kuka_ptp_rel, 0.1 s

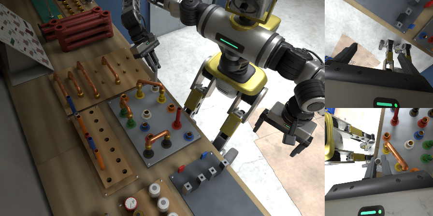R joints 78 91 -74 136 -58 70 -53, 273 -208 956, -3 59 -81, 100 6 0, 14. L joints 110 75 -80 122 -69 111 -129, 320 310 1043, 0 0 -100, 0 -100 0, 110. Torso joints 351. Base. Camera 827 283 1682, -46 -37 -81, -66 75 4

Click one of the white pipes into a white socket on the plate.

R: PTP_REL {A1 -0.60, A2 0.30, A3 -0.49, A4 -0.07, A5 -0.44, A6 -0.52, A7 -0.79}
R: GRIP(0.0)
